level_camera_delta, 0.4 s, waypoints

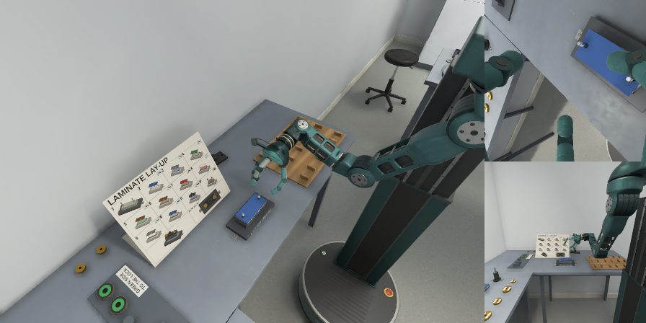R 59 748 613, -47 71 -53, 47 71 52, 90, tips 0 -53 152, 46 26 152, -46 27 153. Base. Camera 934, -1 72 69, 100 1 0

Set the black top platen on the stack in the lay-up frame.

R499500499500499500501t500501500i500500500m499501500 B598489364
